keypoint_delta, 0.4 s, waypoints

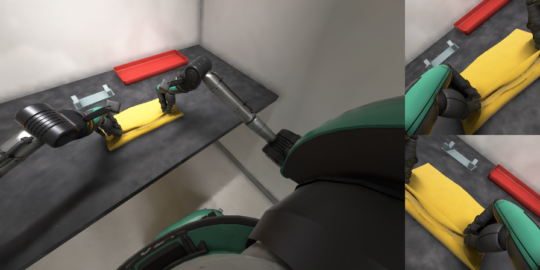R -117 397 395, -15 98 -12, -77 -4 63, 0, tips 15 38 126, 22 50 125, 4 48 126, -12 47 122, -28 49 109. L -260 397 286, 15 98 12, 40 5 -91, 0, tips 15 -38 125, 21 -51 126, 4 -48 125, -12 -47 122, -28 -49 109. Base. Camera 1298, 4 82 58, 100 -5 0

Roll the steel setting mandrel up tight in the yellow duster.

R491515514498501501498501501t502519493i498491496m500495497r500501500l500500500 L488515513501501502501501502t502483494i499511496m500504498r500500500l500500500 B500500500
